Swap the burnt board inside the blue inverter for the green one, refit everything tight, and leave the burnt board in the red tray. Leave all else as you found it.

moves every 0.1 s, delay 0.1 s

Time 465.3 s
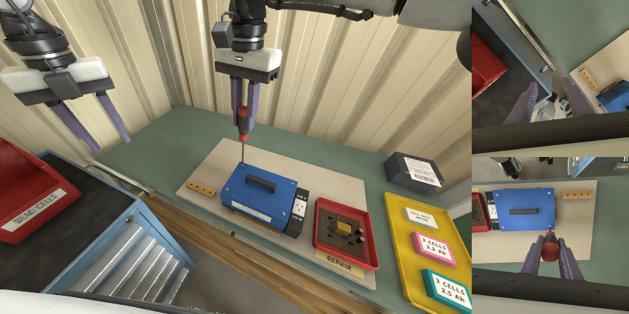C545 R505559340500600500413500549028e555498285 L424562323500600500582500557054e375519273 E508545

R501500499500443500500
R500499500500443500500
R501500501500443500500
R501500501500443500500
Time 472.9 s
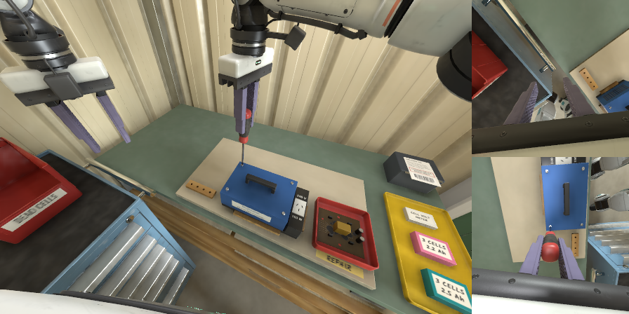C545 R505561340499600500431500428028e559503288 L424562323500600500582500557054e375519273 E508545

R499504499500559499500
R499504500500560500500
R499504500499560500500
R499504500500559500500
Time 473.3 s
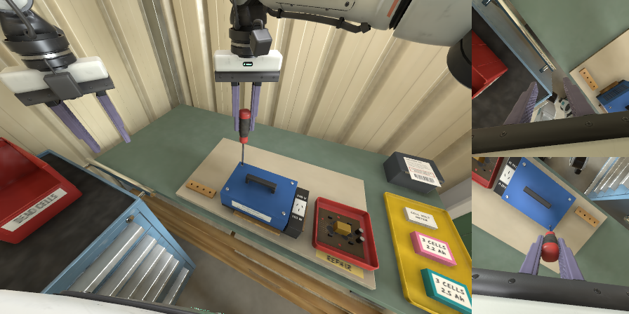C545 R505561340500600500400500509028e558501286 L424562323500600500582500557054e375519273 E508545

R499504500500559500500
R499504501499559500500e494493496
R499504501499559500500
R499504501500559500500
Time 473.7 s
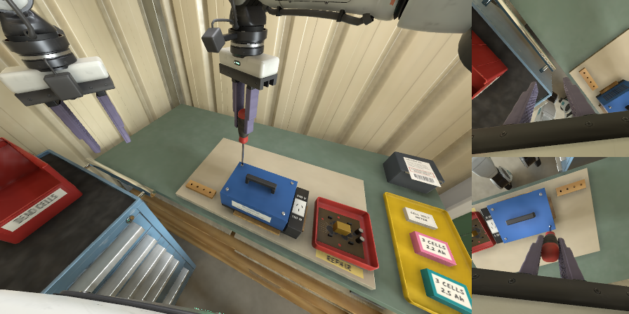C545 R505561340500600500445500583028e556498285 L424562323500600500582500557054e375519273 E508545

R499504501500559500500
R500504501500559500500
R500504501500559500500
R500503501500554500500
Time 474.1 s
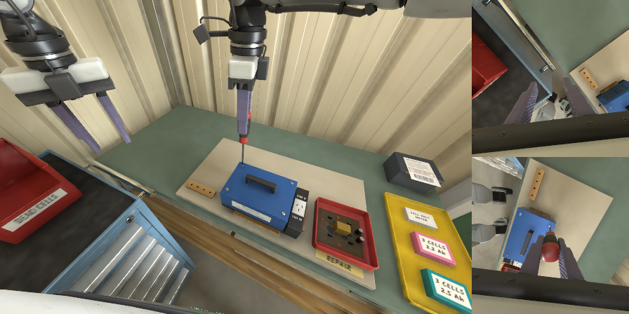C545 R505561340500600500530500595028e554495283 L424562323500600500582500557054e375519273 E508545

R500499501500531500500
R499494500499502500500
R499493500500473500500
R500497499500453500500
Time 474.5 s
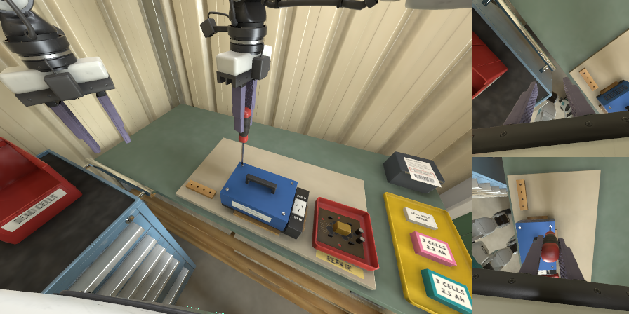C545 R504560340500600500555500584028e552494282 L424562323500600500582500557054e375519272 E508545

R501500500500445500500e504504502
R500500500500443500500
R500499499500443500500
R500500499500443500500
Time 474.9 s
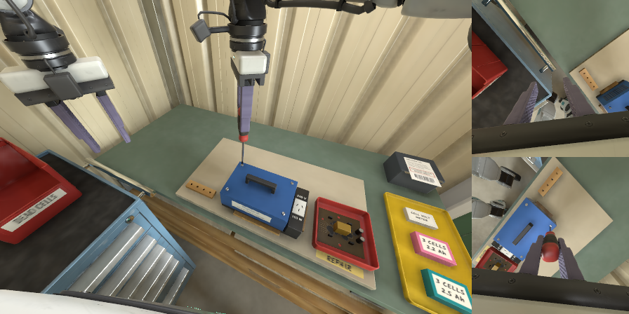C545 R504559340500600500474500597028e554495283 L424562323500600500582500557054e375519273 E508545

R500501500500443500500
R501500500500443500500
R501499500500443501500
R501500499500443501500
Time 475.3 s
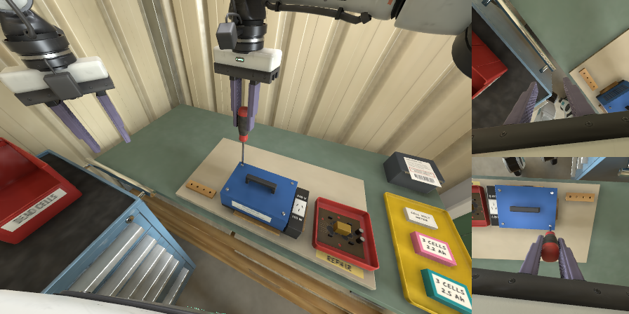C545 R505559339500600500409500542028e556499285 L424562323500600500582500557054e375519273 E508545

R501500499500442500500
R501500500500442500500
R500500501500443500500
R500500501500443500500e500504502
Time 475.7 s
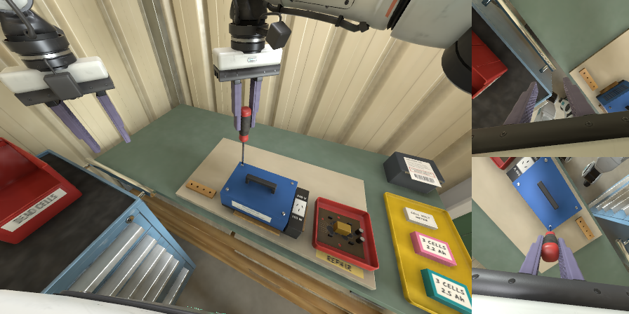C545 R505559339500600500410500456028e558502287 L424562323500600500582500557054e375519273 E508545

R501500500500443500500
R501500500500443500500
R500500501500443500500
R500500501499443500500
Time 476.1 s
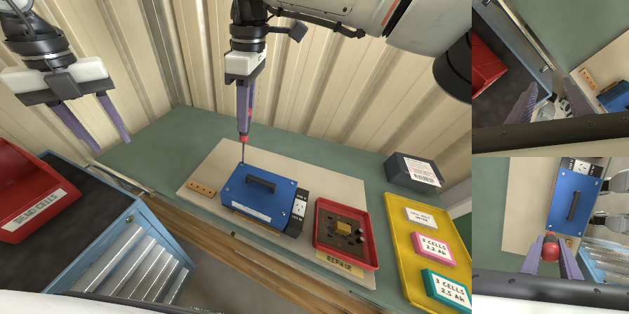C545 R505560340500600500476500403028e558504288 L424562323500600500582500557054e375519273 E508545

R500500500499443500500
R499500500500443500500
R499499501500443500500
R500500501500446500500
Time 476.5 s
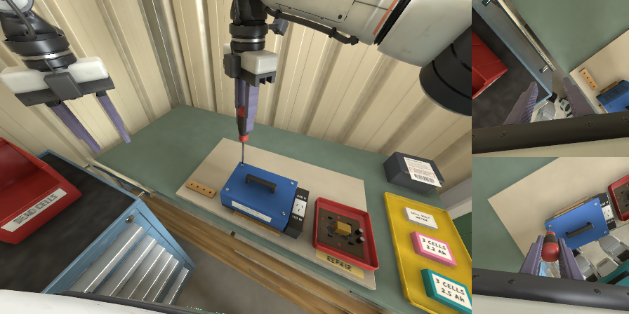C545 R505559340500600500559500419028e558507289 L424562323500600500582500557054e375519273 E508545

R500506500500467500500
R500509500500489500500
R500506500
hold
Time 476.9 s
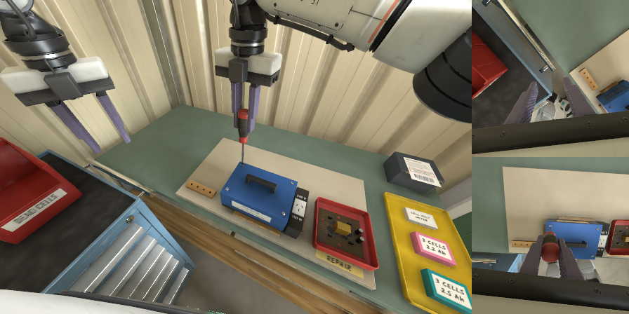C545 R505561340500600500586500450028e559509290 L424562323500600500582500557054e375519273 E508545

R500505500
hold
R500505500500504500500
R501504500499525500500e501497498
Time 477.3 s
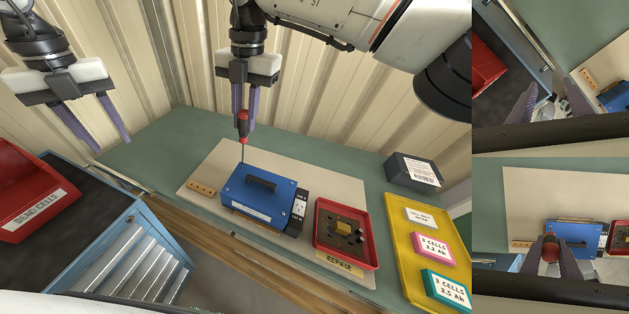C545 R505561340500600500586500449028e559509290 L424562323500600500582500557054e375519273 E508545

R501504500499547500500
R500504499500557500500
R500504499500559499500
R500504500499559500500
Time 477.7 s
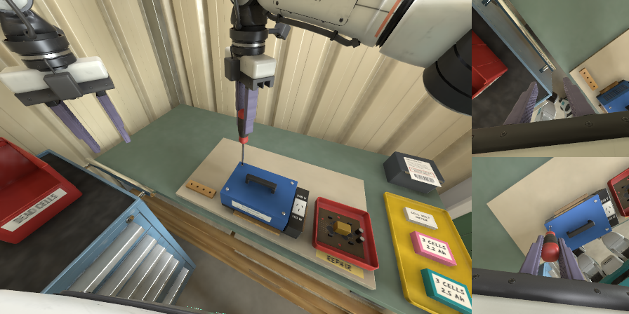C545 R505561340500600501534501406028e559507289 L424562323500600500582500557054e375519273 E508545

R500504500499559500500
R500504499500559500500
R499504499500559500500
R499504499500560500500e498492497
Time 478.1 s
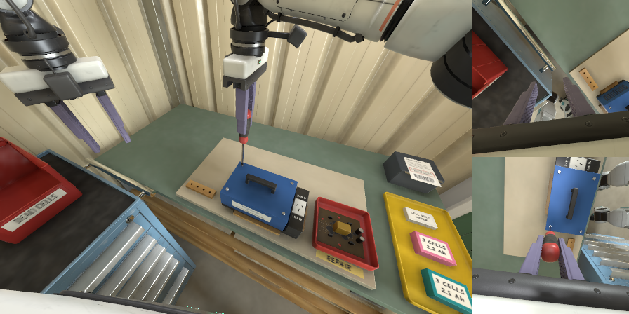C545 R505561340500600500448500414028e559505288 L424562323500600500582500557054e375519273 E508545

R499504500499560500500e497492496
R499504500499559500500
R499504500500559499500
R498504500500559499500
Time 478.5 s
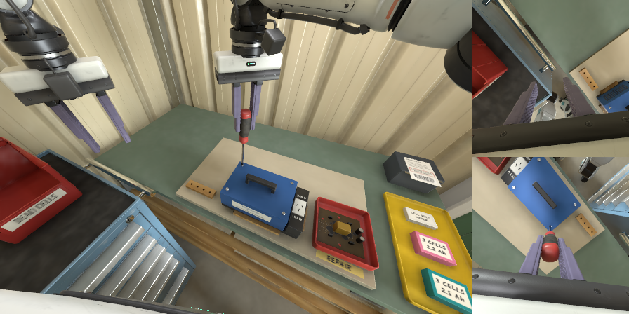C545 R505561340500600500400500498028e557501286 L424562323500600500582500557054e375519273 E508545

R499504500500559500500
R499504500500559500500
R499504501500559500500
R499504501500559500500
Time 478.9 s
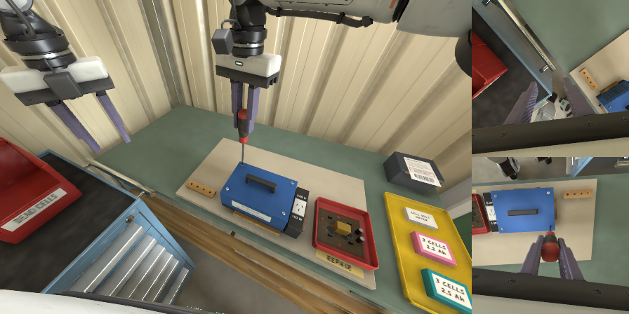C545 R504561340500600500427500569028e556499285 L424562323500600500582500557054e374519273 E508545

R499504501500559500500e495492495
R500504501500559500500e493491495
R500504501500560500500
R500504501500560500500
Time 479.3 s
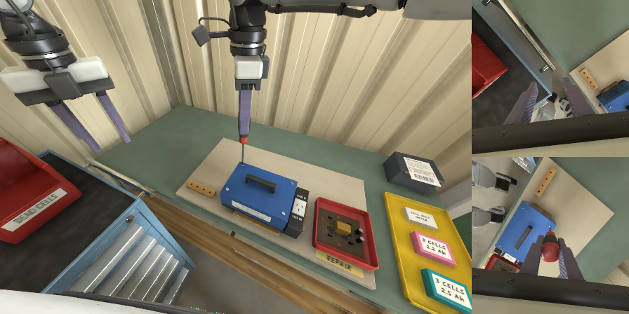C545 R505561340500600500519500598028e554495283 L424562323500600500582500557054e375519273 E508545

R500503501500554500500
R500499501499530500500
R499494500499502500500
R499494499500474500500
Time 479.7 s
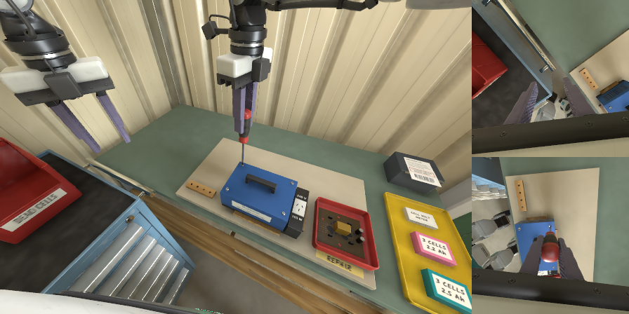C545 R505561340500600500561500579028e552493282 L424562323500600500582500557054e375519273 E508545

R500497499501453500500
R501499500500445500500
R500500500500443500500
R500500499500443500500
